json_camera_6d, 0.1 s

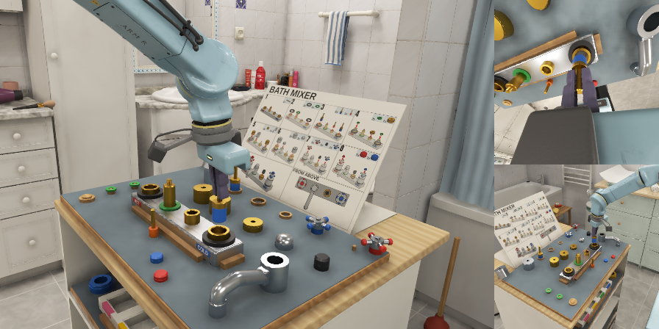R -47 41 653, 8 93 37, 53 28 -80, 7. Base. Camera 1179, 4 -95 -30
{"arm": {"position": [-0.047, 0.041, 0.653], "rotation": [0.844, -0.257, 0.470, 0.530, 0.277, -0.801], "gripper": 0.007}, "base": [0.000, 0.000, 0.000]}

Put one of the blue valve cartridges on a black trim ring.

{"arm": {"position": [-0.048, 0.044, 0.650], "rotation": [0.844, -0.256, 0.472, 0.531, 0.275, -0.801], "gripper": 0.000}, "base": [0.000, 0.000, 0.000]}
